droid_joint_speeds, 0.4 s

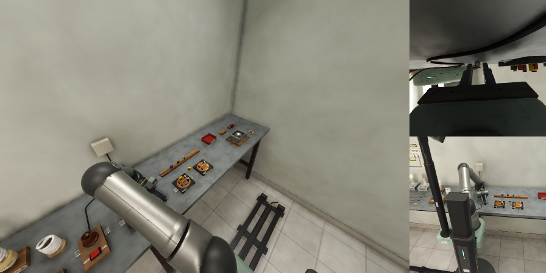R joints -20 63 -26 87 -1 89 -27, 438 -53 818, -80 -33 -50, 38 -93 1, 24. Torso joints 495. Base. Camera -8 86 1523, 55 -59 -58, -73 -68 0

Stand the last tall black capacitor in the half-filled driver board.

[0.00, 0.01, 0.00, 0.00, 0.00, -0.01, 0.00, 0.78, 0.000, 0.000, 0.000, 0.000]
